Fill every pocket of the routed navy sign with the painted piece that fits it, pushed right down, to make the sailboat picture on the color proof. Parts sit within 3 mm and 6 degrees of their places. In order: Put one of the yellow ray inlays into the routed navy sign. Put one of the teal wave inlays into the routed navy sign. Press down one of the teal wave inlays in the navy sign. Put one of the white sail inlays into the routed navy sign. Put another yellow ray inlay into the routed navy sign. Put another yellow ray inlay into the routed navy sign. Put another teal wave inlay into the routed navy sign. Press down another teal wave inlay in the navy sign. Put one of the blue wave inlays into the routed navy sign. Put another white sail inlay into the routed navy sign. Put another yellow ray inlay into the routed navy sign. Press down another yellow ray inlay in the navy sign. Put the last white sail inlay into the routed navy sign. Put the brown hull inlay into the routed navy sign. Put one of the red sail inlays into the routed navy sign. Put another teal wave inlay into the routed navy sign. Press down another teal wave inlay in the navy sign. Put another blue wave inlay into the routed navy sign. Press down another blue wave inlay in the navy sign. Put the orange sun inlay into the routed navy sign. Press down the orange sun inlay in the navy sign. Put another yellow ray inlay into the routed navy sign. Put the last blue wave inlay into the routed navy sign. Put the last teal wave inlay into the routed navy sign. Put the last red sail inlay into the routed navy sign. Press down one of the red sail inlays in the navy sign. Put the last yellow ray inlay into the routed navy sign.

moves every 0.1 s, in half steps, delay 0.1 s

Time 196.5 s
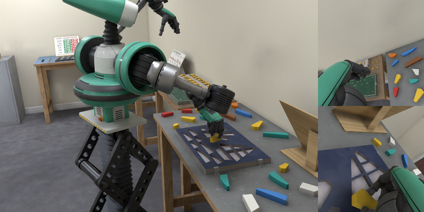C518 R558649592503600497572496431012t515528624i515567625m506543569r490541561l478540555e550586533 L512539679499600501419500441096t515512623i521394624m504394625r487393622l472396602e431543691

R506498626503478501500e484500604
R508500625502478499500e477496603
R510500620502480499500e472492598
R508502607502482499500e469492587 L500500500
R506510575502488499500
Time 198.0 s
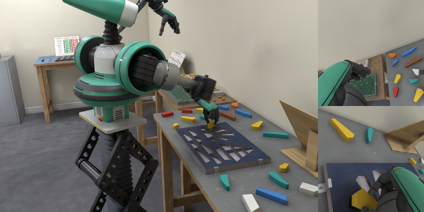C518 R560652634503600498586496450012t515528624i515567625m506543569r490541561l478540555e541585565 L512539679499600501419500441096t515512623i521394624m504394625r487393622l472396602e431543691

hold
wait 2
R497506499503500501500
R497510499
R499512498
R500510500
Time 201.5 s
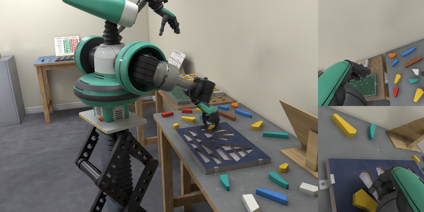C518 R560654634503600499587497450024t515518624i515572626m506543573r490540565l478540558e542586562 L512539679499600501419500441096t515512623i521394624m504394625r487393622l472396602e431543691

R532470415500488500500t500502500m500501501
R539486394500486500500l500499501e547480386
R541498384498484501500e539476379
R541500384498484501500e526474376
R541500384498484501500e513474376
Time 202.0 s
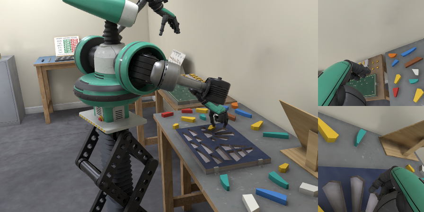C518 R569649608503600500592497462024t515520624i515574626m506543574r490540566l479539559e553581532 L512539679499600501419500441096t515512623i521394624m504394625r487393622l472396602e431543691

R542498386500484500500e501468375
R541500384500484500500e488466376
R542500386500484500500e478462382
R543500383498482501500
R543500383498482501500
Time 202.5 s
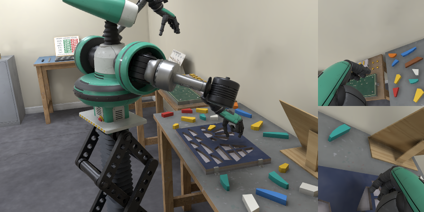C518 R581649577503600501597497477024t515520624i515574626m506543574r490540566l479539560e548571499 L512539679499600501419500441096t515512623i521394624m504394625r487393622l472396602e431543691

R541500384500484500500
R542498386500484500500
R542498386500484500500
R543498383500484500500
R543498383500484500500
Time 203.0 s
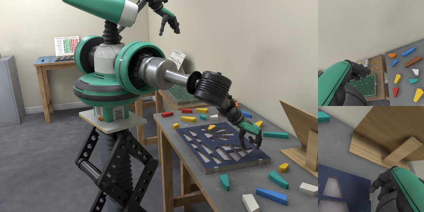C518 R592649545503600500600498493024t515520624i515574626m506543574r490540566l479539560e533560476 L512539679499600500419500441096t515512623i521394624m504394625r487393622l472396602e431543691

R541500384500484500500
R539502389500484500500
R536508400500486500500e467486474
R530516421502490499500
R516528456502494499500
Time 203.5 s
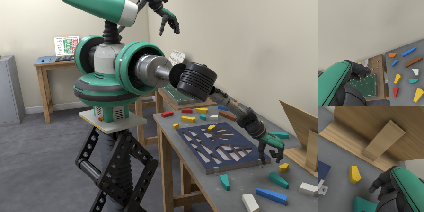C518 R602651516502600501600498507024t515520624i515574626m506543574r490540566l479539560e523554468 L512539679499600501419500441096t515512623i521394624m504394625r487393622l472396602e431543691

R505530484
R501516497
R500504500
hold
hold
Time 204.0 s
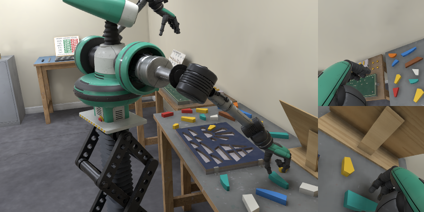C518 R603655512502600501600498509024t515520624i515574626m506543574r490540566l479539560e524555469 L512539679499600501419500441096t515512623i521394624m504394625r487393622l472396602e431543691

R500512500499500498500
R501526502t500502500i500497500
R501530502t500503500i500496500
R499526503t500505499i500495499m500500497r500500498l500500498
Rt500504500i500496500m500500501r500500501l501500500
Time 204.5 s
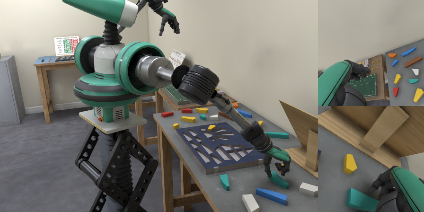C518 R604660512503600501600497509020t515522624i515571626m506543574r490540566l479539559e527557471 L512539679499600501419500441096t515512623i521394624m504394625r487393622l472396602e431543691

R498504501t500504500i500495500m500500501r500500501
Rl500500501
Rt500503500i500495500
Rt500501500i500498500
Rt500504499i500495498m500500498r500500498l500500498
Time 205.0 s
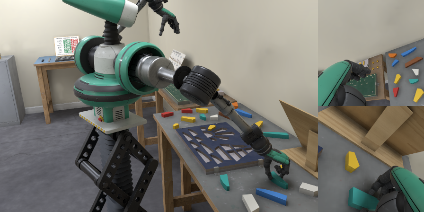C518 R603662512503600501600497509014t515526624i515566626m506543574r490540566l478539560e527557471 L512539679499600501419500441096t515512623i521394624m504394625r487393622l472396602e431543691

Rm500500497r500500497
R500496500t500506499i501494499m500500497l501500497
R500476500m500500497r500500497
R497452504500498500500m500500497r500500497l501501498
R477440522498492501500m500500497l500501498
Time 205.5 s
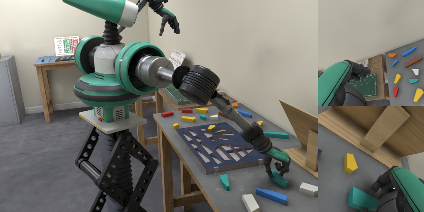C518 R603657513503600501600497509014t515526624i516566626m506544570r490540562l479539556e525555469 L512539679499600501419500441096t515512623i521394624m504394625r487393622l472396602e431543691

R454442547500484500500
R434464570500476500500r499501499
R422490585500470500500
R415502591500468500500
R415502591501466502500
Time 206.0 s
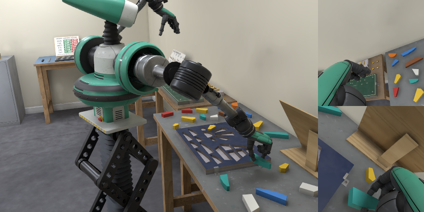C518 R586649532504600501595496531013t515526624i516566626m506544568r490541560l479540555e520552467 L512539679499600501419500441096t515512623i521394624m504394625r487393622l472396602e431543691

R416502592501464502500
R417502594500458500500
R420500595500448500500
R425500597501440502500
R435500594499434503500
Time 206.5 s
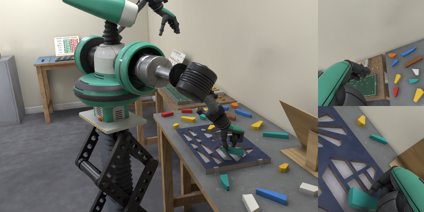C518 R564649558503600502572497569013t515526624i516566626m506544568r490541560l479540555e526555470 L512539679499600501419500441096t515512623i521394624m504394625r487393622l472396602e431543691

R444500590501430502500
R452500584501430502500
R459500576500430500500
R466498572500428500500e543528548
R471500568500428500500e547522555
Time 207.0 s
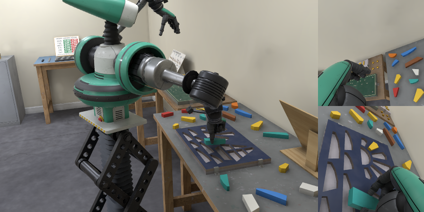C518 R552649578500600502521498598013t515526624i516566626m506544568r490541560l479540555e534562477 L512539679499600501419500441096t515512623i521394624m504394625r487393622l472396602e431543691

R474498566502428499500
R477500562501428502500
R479498562501428502500
R479498562500428500500
R480498559500428500500
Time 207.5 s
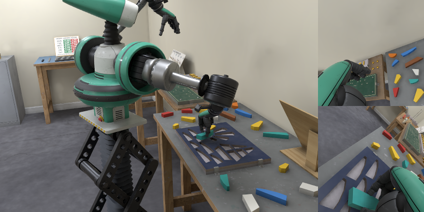C518 R545649597498600502449498586013t515526624i516566626m506544568r490541560l479540555e549571500 L512539679499600501419500441096t515512623i521394624m504394625r487393622l472396602e431543691

R480498559500428500500
R480500559500430500500
R482500558500430500500e514516611
R481500556500428500500e506510617
R481498556500430500500e496510620
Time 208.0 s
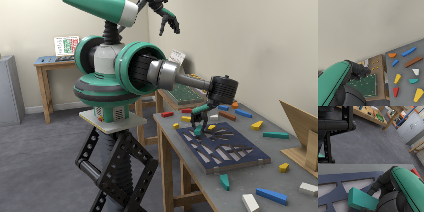C518 R540649613496600500406497535013t515526624i516566626m506544568r490541560l479540555e554577529 L512539679499600501419500441096t515512623i521394624m504394625r487393622l472396602e431543691

R482500554500434500500e487508615
R484502548499442498500
R487512533499460498500
R493520517499478498500
R498516505500490500500
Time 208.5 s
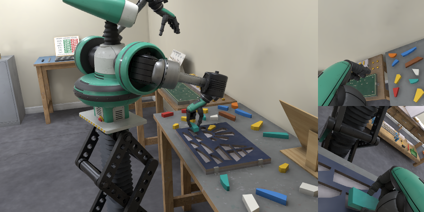C518 R536652623497600499400496491013t515526624i516566626m506544568r490541560l479540555e550579552 L512539679499600501419500441096t515512623i521394624m504394625r487393622l472396602e431543691

hold
R500500500
hold
hold
R497504499
R496508497
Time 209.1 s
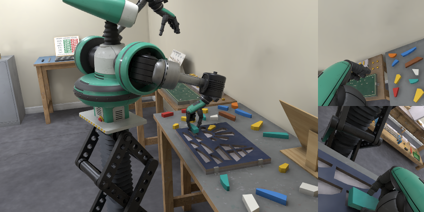C518 R536652624496600499401496489013t515526624i516566626m506544568r490541560l479540555e549580553 L512539679499600501419500441096t515512623i521394624m504394625r487393622l472396602e431543691

R498510496
R499510498
R500510500
R500510500
R500512500
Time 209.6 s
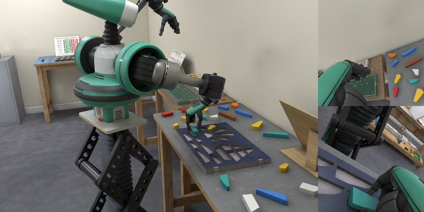C518 R536655623496600499401496490013t515526624i516566626m506544568r490541560l479540555e549581553 L512539679499600501419500441096t515512623i521394624m504394625r487393622l472396602e431543691

R500512500
R500512500t501505499i500494498r500501499
R500510500
R500508500
hold
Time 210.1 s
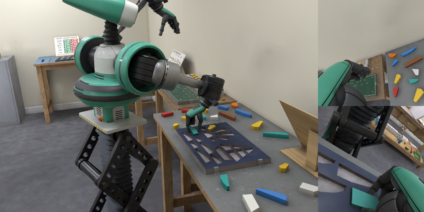C518 R536658623496600499401496489013t515526624i515565625m506544568r490541560l479540555e548582554 L512539679499600501419500441096t515512623i521394624m504394625r487393622l472396602e431543691

hold
hold
R500500500
R500498500
R500498500
R499498498
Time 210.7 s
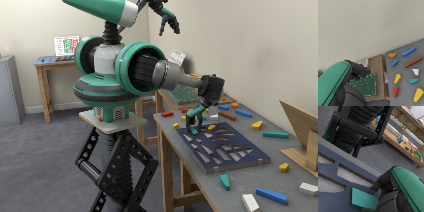C518 R536658623496600499401496489013t515526624i515565625m506544568r490541560l479540555e548582554 L512539679499600501419500441096t515512623i521394624m504394625r487393622l472396602e431543691

hold
R501500497
R502504499
R500506500
hold
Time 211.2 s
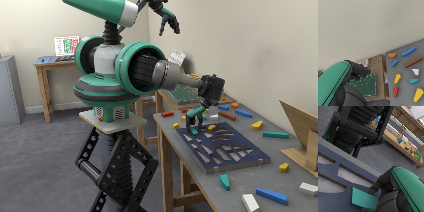C518 R536658623496600499401496489013t516526624i515565625m506544568r490541560l479540555e548583554 L512539679499600501419500441096t515512623i521394624m504394625r487393622l472396602e431543691

hold
hold
R500500500
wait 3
Rt500503500i500497500
Rt500501500i500499500
Rt500499500i500501500
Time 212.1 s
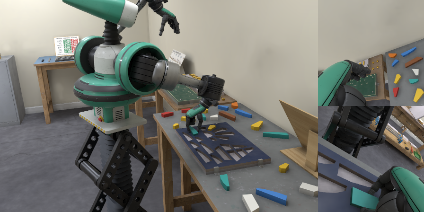C518 R536658623497600499401496489014t516526624i515566626m506543568r490541560l479540555e548583553 L512539679499600501419500441096t515512623i521394624m504394625r487393622l472396602e431543691

Rt500498500i500501500
Rt500497500i500502500
Rt500496500i500502500
Rt500495500i500503500
Rt500495500
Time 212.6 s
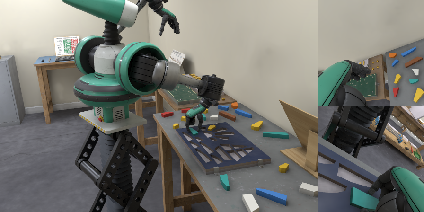C518 R536658623497600499401496490018t516523624i515569626m506543568r490541560l479540555e548583553 L512539679499600501419500441096t515512623i521394624m504394625r487393622l472396602e431543691

hold
Rt500497500
R500492500
R500474500
R500466500t500501500i500501499m500500502r500500502l500500502
R500478500t500502500i500501500m500500504
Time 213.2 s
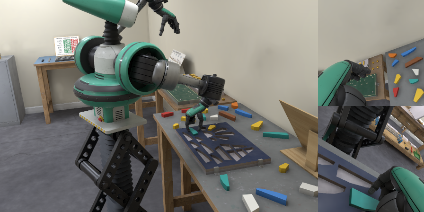C518 R536654623497600499401497490023t516519624i515571626m506543568r490541560l479540555e549581552 L512539679499600501419500441096t515512623i521394624m504394625r487393622l472396602e431543691

R498494501499500498500m500500505r500500503l500500503
Ri500501500m500500502
R500500500500500500500t499504500i500496500m500500503r500499504l501499503
Rt499509500i500490500
Rt499511500i500488500
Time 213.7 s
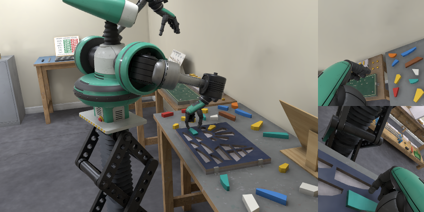C518 R536653623497600499401497490019t515523624i515570626m506543573r490541565l479539559e549581552 L512539679499600501419500441096t515512623i521394624m504394625r487393622l472396602e431543691

Rt500511500i501489500
Rt500506500
hold
Rt500499500i500498500
Rt501504499i501494498m500500498r500500499l500500499
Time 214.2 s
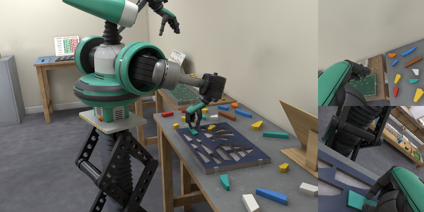C518 R536653623497600499401497490001t515534624i516557626m506543574r490540566l479539560e549581552 L512539679499600501419500441096t515512623i521394624m504394625r487393622l472396602e431543691

R500502500t500503500i500499500m499500500r500500501l501500500
R500512500t500504499i500497499m500500499r500500499l500500499
R498518501t499499501i499503501m500500501r500500501l500500501
R498514501t500500501
R500506500
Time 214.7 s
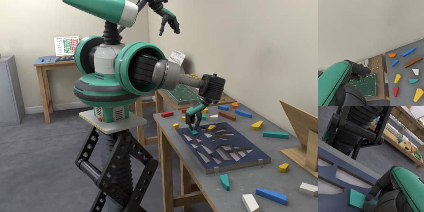C518 R536655623497600499401497490000t515537624i516556625m506543574r490540566l479539560e548582553 L512539679499600501419500441096t515512623i521394624m504394625r487393622l472396602e431543691

Ri500501500
Rt500499500
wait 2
R502482495500504500500
R508462489500512500500t499495500i499503500
R523464480498534501500t500491500i499508500e523480447
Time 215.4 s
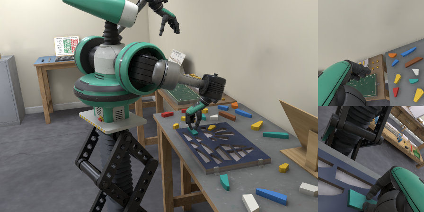C518 R536651622498600499400498494000t515536624i516557625m506543574r490540566l479539560e550580550 L512539679499600500419500441096t515512623i521394624m504394625r487393622l472396602e431543691

R534480465496554502500t500487500i499514500e523484424
R543492457496566502500t500484500i499517500e519490406
R546496453496572502500t500483500i500518500e512492401
R544500454496572502500t500482500i500518500e504490400
R545500456497572504500t500486500i500514500e499488407
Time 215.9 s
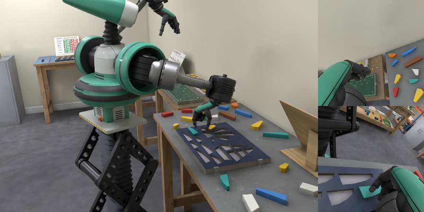C518 R547649611495600497414498552034t515513625i515581626m506543574r490540566l479539560e554577526 L512539679499600501419500441096t515512623i521394624m504394625r487393622l472396602e431543691

R545500456497570504500t500491500i500508500
R546498453497570504500
R546498453497572504500
R544500454498572505500
R544500454500570504500
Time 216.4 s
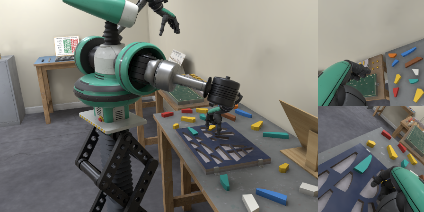C518 R559649599490599499466498594047t515504625i515589626m506543574r490540566l479539560e550573503 L512539679499600501419500441096t515512623i521394624m504394625r487393622l472396602e431543691

R546500453500570504500e478470437
R546500453500572504500
R544498454500572504500
R542500450500570504500
R546498448502570504500
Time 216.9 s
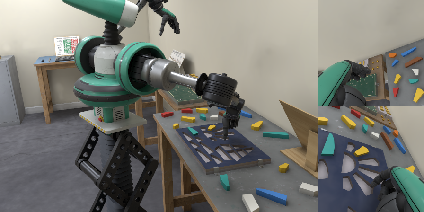C518 R572649586488599506532498595047t515504625i515589626m506543574r490540566l479539560e543566489 L512539679499600501419500441096t515512623i521394624m504394625r487393622l472396602e431543691

R547500446503572505500
R546500444504572505500
R547500441504572503500
R549500436504572503500
R552500432504574503500
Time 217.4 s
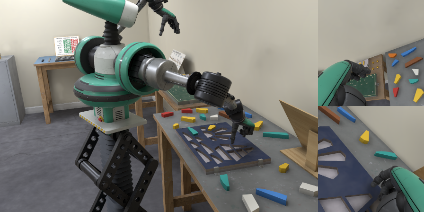C518 R584649571492598517584498554047t515504625i515589626m506543574r490540566l479539560e537563480 L512539679499600501419500441096t515512623i521394624m504394625r487393622l472396602e431543691

R552498428504574503500
R553498423505572502500
R554500415504572500500
R557500407504572500500
R560500399504570500500
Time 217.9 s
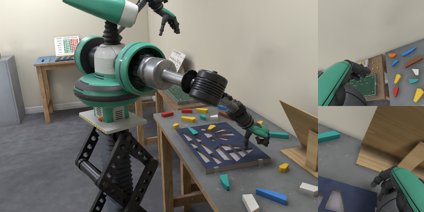C518 R599649549505597523599498489047t515504625i515589626m506543574r490540566l479539560e533561476 L512539679499600501419500441096t515512623i521394624m504394625r487393622l472396602e431543691

R557500394502562499500
R555500389502554499500
R554500387502548499500
R550500389502542499500
R549498387502540499500
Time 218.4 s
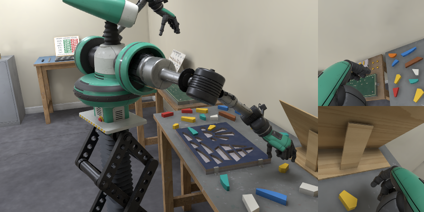C518 R615649519516597520582498443047t515504625i515589626m506543574r490540566l479539560e531559474 L512539679499600501419500441096t515512623i521394624m504394625r487393622l472396602e431543691

R549500387501540497500
R546506397501536497500
R537516417501530497500
R524526448499518498500
R510532480500508500500
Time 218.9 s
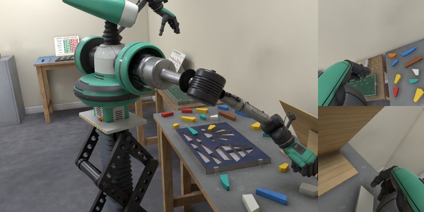C518 R625651495523596516563498422047t515504625i515589626m506543574r490540566l479539560e532560475 L512539679499600501419500441096t515512623i521394624m504394625r487393622l472396602e431543691

R503522496
hold
hold
hold
hold
R500514500
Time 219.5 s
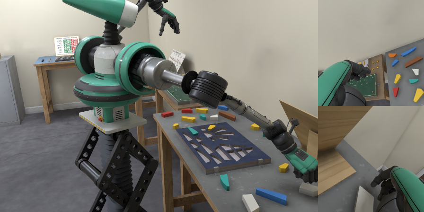C518 R626655493523596516561498421047t515504625i515589626m506543574r490540566l479539560e534562477 L512539679499600501419500441096t515512623i521394624m504394625r487393622l472396602e431543691

R502526499t500502500i500498500
R500530500t500503500i500497500m500500499r500500499l500500499
R500526500t500505500i500496500m500500497r500500497l501500497
R500516500t500503500i500497500m500501500r500500499l501500500
R500506500t500504500i500496500m500500501r500500501l500500501
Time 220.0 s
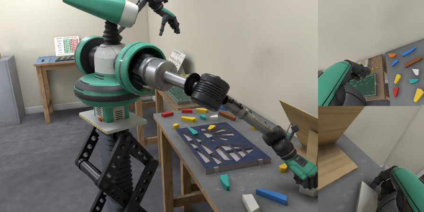C518 R626662493523596516561499421042t515508625i515586626m506543573r490540565l479539558e535565479 L512539679499600501419500441096t515512623i521394624m504394625r487393622l472396602e431543691

Rt500503500i500496500
Rt500503500i500496500
Rt500503500i500495500
R500498500t500502500i500498500l501500499
Rt500504500i500496500m500500497r500500497l501500497
R500494500
R500474500t501505500i501495500m500500497r500500497
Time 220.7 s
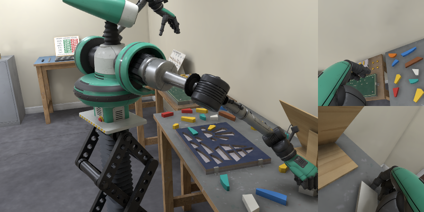C518 R626662493523596516561498421037t515510625i515582626m506544572r490540564l479539558e535565479 L512539679499600501419500441096t515512623i521394624m504394625r487393622l472396602e431543691

R498450505498498501500m500500497r500500497l500500498
R488440535498488501500t501506500m500500497
R478444569500476500500m500500497r500501498l500501498
R468466598500468500500i500495499r500501498
R462490614500460500500
